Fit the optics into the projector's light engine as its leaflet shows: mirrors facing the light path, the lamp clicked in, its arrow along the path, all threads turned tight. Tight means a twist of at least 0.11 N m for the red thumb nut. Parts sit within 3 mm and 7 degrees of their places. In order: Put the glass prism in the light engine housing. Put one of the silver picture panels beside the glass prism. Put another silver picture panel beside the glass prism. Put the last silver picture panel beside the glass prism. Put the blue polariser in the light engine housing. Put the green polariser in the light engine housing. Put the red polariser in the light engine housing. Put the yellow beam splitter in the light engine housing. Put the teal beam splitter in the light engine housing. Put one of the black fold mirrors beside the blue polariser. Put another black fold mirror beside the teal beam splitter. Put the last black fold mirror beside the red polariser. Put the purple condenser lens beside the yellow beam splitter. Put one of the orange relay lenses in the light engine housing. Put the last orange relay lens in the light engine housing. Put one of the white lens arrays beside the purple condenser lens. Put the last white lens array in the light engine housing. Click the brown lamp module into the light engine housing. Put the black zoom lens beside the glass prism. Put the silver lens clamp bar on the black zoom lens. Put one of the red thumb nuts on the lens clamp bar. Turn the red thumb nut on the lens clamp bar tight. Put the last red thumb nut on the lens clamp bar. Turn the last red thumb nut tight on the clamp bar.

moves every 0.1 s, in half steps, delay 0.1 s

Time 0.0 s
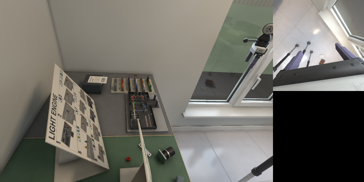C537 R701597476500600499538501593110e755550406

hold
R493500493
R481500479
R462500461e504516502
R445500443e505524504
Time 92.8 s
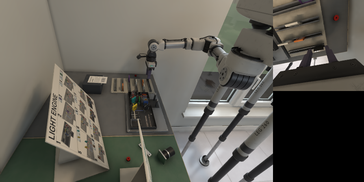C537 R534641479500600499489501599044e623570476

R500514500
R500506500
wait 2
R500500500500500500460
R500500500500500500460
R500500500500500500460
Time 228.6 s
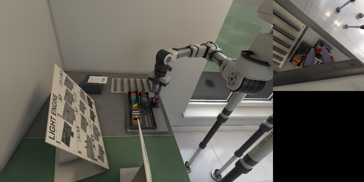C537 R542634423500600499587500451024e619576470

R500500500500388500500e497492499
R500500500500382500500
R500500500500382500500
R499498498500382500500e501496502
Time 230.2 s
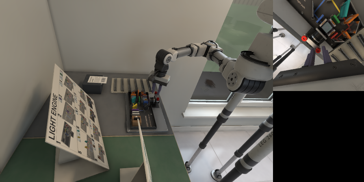C537 R542634423500600499406500533024e619575470

R500500500502382499500
R500500500502382499500
R500500500500382500500e500502500
R500500500500382500500
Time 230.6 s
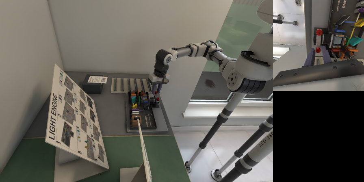C537 R542634423500600499413500451024e619575470

R500500500500382500500e501494502
R500500500500382500500
R500500500500394500500
R500500500500420500500e501502502
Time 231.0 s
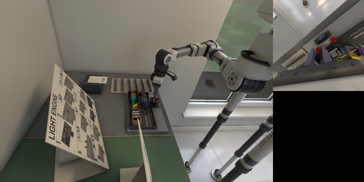C537 R542634423500600499477499403024e619574470

R500500500500450500500
R500500500500478500500
hold
hold
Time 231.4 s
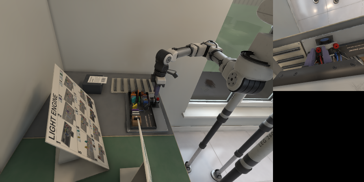C537 R542634423500600499508499400024e619575470

R500500500500500500476
hold
hold
hold
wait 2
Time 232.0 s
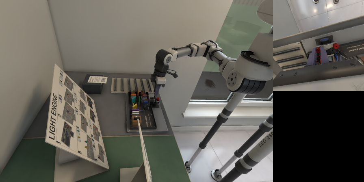C537 R542634423500600499508499400014e619575470

R500500500500506500500
R500500500500528500500
R500500500500556500500e501498502
R500500500500586500500
R500500500500606500500e501498502
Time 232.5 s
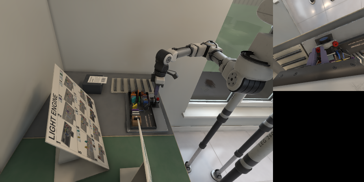C537 R542634423500600499489499401014e619575470

R500500500500616500500
R500500500500618500500e501498502
R499500498500618500500
R499500498500618500500e498498501
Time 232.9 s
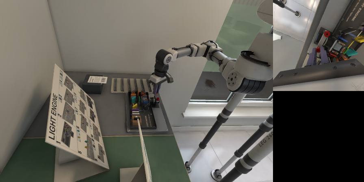C537 R542634423500600499421500438014e619575470

R499500498500618500500
R499500498500618500500e501500502
R498500497498620501500
R498500497498620501500e500500500
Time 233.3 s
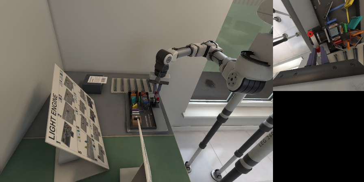C537 R542634423500600500401500517014e619575470

R496500498498618501500
R496500498500618500500
R496500498500618500500e498500501
R494500499499618503500
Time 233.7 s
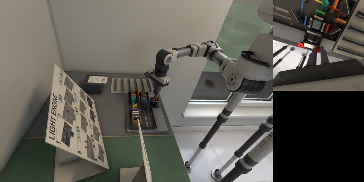C537 R543634423501600499448501585014e619575470

R494500499499618503500
R494500499501618502500e501504502
R496500501501618502500
R496500501501618502500e497498499
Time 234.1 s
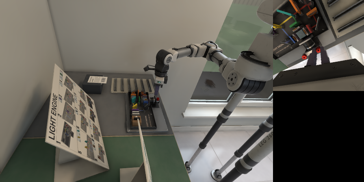C537 R543634423501600499528500596014e619576470

R496500501499620503500
R497500502499620503500e502496499
R497500502501618502500
R497500502500618500500
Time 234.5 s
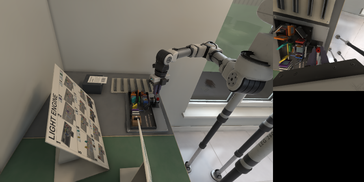C537 R542634423500600499591500542014e619576470

R497500502500618500500e497504499
R497500502500614500500
R498500504501592502500
R499500503501566502500
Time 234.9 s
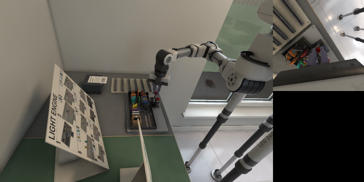C537 R542634423500600499593499462014e619576470

R499500503500536500500
Re500492500
hold
hold
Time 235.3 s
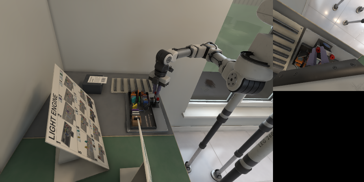C537 R542634423500600499576499436014e619577470

R499500503502500499510
hold
hold
hold
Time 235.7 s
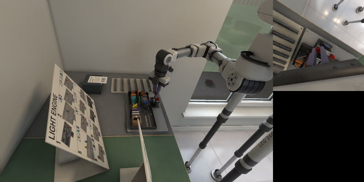C537 R542634423500600499576499435015e619576470

R500500500500494500500
R500500500500470500500
R500500500500442500500
R500500500500414500500
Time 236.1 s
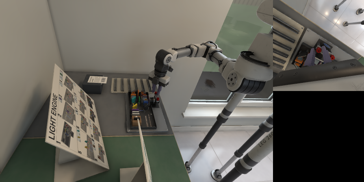C537 R542634423500600499581499442024e619576470

R500500500500394500500e500496500
R500500500500384500500
R500500500500382500500e500494500
R500502500500382500500
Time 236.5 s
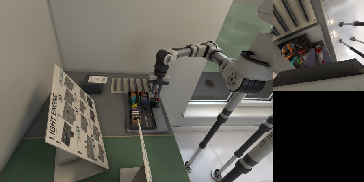C537 R542634423500600500600500508024e619576470

R500500500500382500500e504494502
R500500500500382500500
R500498500500382500500
R500500500500382500500e500496500
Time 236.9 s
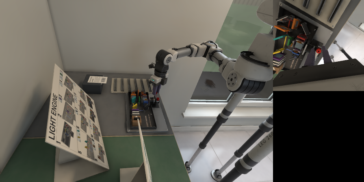C537 R542635423500600500561500579024e619575470

R500500500500380500500
R500500500500380500500
R500500500500382500500e500498500
R500500500500382500500
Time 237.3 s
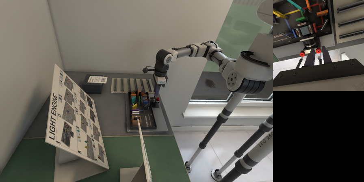C537 R542634423500600499481501598024e619576470

R500500500500382500500e497494499
R500502500500382500500
R500500500501382502500
R500500500501382502500e500496500
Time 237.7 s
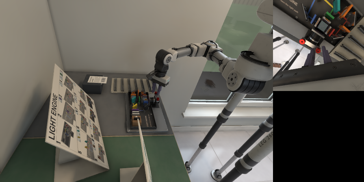C537 R542635423500600499414500551024e619575470

R500500500500382500500
R500500500502382499500
R500500500500382500500e501500502
R500500500500380500500
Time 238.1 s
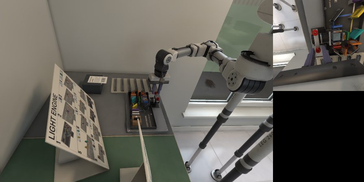C537 R542635423500600499405500470024e619575470

R500500500500382500500e501496502
R500500500500382500500
R500500500500386500500e501496502
R500500500500406500500
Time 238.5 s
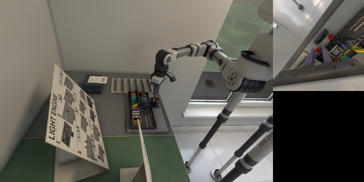C537 R542635423500600499459499409024e619574470

R500500500501434502500
R500500500500466500500
R500500500500488500500
hold
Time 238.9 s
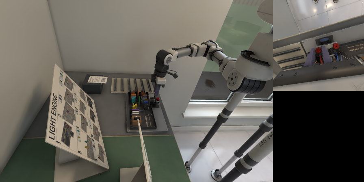C537 R542635423500600499508500400024e619575470

hold
R500500500500500500476
hold
hold
hold
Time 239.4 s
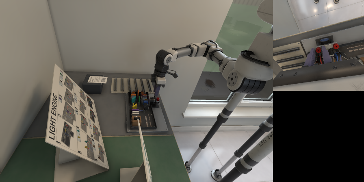C537 R542635423500600500509500400017e619575470

hold
hold
R500500500500516500500
R500500500500542500500e501496502
R500500500500572500500
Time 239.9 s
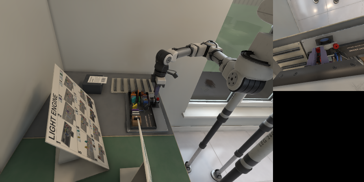C537 R542635423500600499505499400014e619575470

R500500500500598500500
R500500500500614500500e501502502
R500500500500618500500
R500500500500618500500e498498501
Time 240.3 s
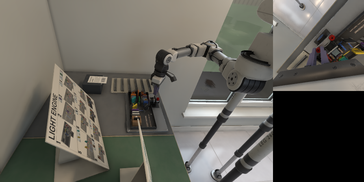C537 R542635423500600499445500417014e619575470

R499500498500618500500
R499500498500618500500e501498502
R499500498498618501500
R499500498498618501500e500498500
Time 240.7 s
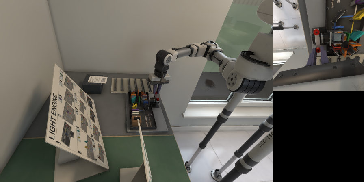C537 R542635423500600500401500486014e619575470

R499500498500618500500
R496500498500618500500
R496500498500620500500e498502501
R496500498498620501500
